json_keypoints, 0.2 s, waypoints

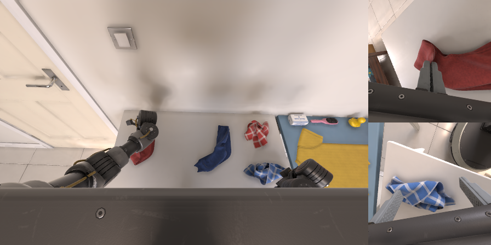R 235 -421 863, 0 0 -100, -51 86 0, 110. L 413 241 812, -41 36 -84, 63 -56 -54, 2. Base. Head 0 60. Camera 117 0 1609, 50 0 -87, 0 -100 0
{"right": {"points": [235.1, -420.9, 982.6, 268.6, -477.0, 862.8, 202.2, -365.3, 862.4]}, "left": {"points": [461.9, 198.0, 913.1, 420.2, 235.1, 806.3, 406.3, 247.5, 818.3]}, "base": [0.0, 0.0, 0.000], "head": [0.000, 1.046]}

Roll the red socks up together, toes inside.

{"right": {"points": [235.9, -420.9, 982.3, 269.4, -477.0, 862.4, 202.9, -365.2, 862.1]}, "left": {"points": [475.3, 188.5, 901.5, 424.7, 230.9, 800.7, 411.8, 241.7, 814.0]}, "head": [0.008, 1.044]}
